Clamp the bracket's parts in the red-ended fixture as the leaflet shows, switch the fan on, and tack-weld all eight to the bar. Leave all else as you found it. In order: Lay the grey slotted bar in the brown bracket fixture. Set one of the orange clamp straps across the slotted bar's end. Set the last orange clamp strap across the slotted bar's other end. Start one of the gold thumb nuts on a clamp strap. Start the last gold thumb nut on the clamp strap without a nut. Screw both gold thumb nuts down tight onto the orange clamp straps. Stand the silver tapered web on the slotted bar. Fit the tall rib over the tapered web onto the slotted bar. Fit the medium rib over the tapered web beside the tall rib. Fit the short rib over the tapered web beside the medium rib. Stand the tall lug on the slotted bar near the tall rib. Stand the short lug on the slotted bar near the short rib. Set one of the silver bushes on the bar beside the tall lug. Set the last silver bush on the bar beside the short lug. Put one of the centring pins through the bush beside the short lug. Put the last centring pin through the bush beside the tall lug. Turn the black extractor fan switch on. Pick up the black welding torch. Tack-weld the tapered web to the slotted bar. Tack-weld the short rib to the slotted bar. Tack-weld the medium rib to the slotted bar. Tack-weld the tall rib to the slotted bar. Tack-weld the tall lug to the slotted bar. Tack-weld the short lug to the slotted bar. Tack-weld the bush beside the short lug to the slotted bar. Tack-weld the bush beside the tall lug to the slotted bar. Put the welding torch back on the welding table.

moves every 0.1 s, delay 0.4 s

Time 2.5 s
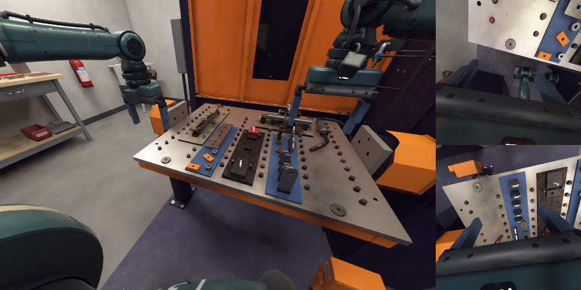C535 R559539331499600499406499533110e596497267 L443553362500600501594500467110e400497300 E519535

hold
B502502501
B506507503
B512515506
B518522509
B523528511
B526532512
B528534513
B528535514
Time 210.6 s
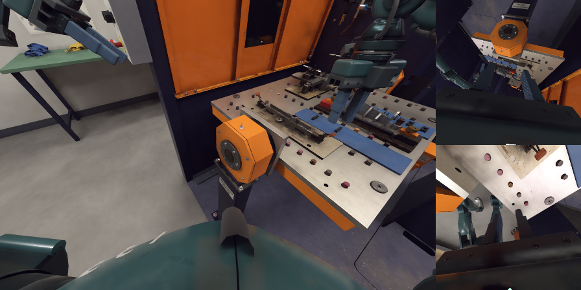C545 R574550327501598482600501508029e617510277 L448520339571570504474521594052e379526284 E505545

B500458518
B500458518
B500459519
B500459518
B500459518
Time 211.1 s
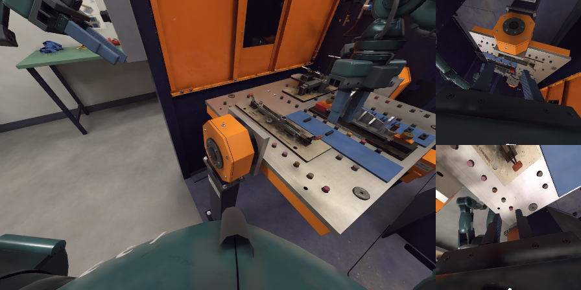C545 R574550327501598482600501508029e616510276 L448520339571570504474521594052e378526285 E505545

B500460517
B500461517
B500462517
B500463517
B500465516
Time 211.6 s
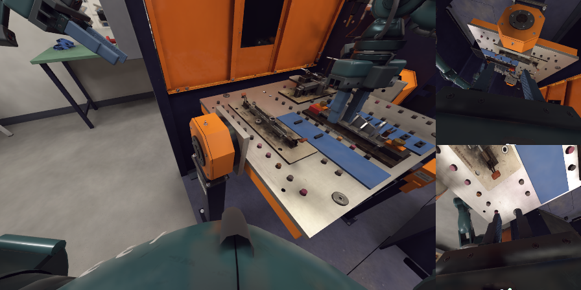C545 R574550327501598482600501508029e617510277 L448520339571570504474521594052e379526284 E505545

B500466515
B500467514
B500469513
B500471512
B500473512
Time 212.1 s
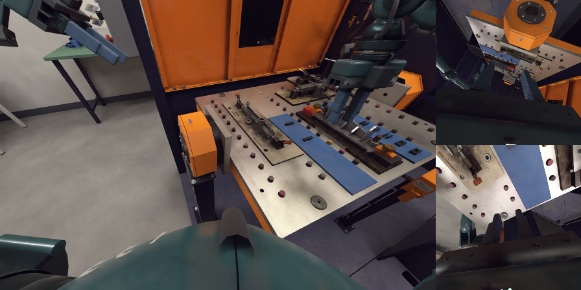C545 R574550327501598482600501508029e616510276 L448520339571570504474521594052e378526285 E505545

B500475511
B500477510
B500480509
B500482508
B500484507
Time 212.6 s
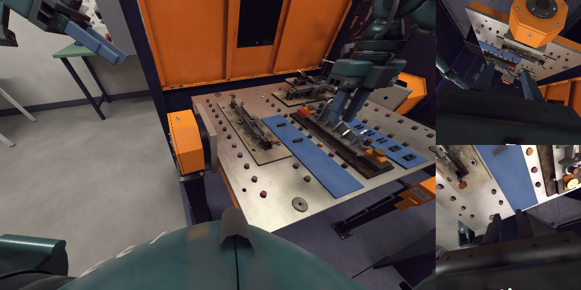C545 R574550327501598482600501508029e615510276 L448520339571570504474521594052e378526285 E505545

B500486506
B500489505
B500492504
B500494503
hold
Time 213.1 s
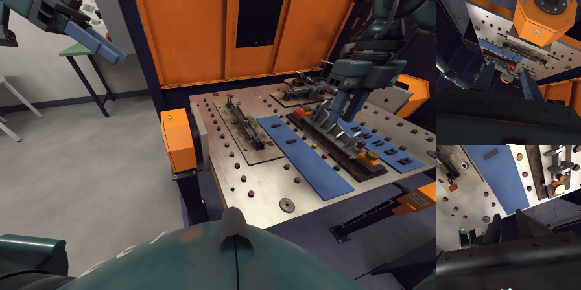C545 R574550327501598482600501508029e616510276 L448520339571570504474521594052e378526284 E505545

hold
B500498501
B501495503
B502491505
B502489506
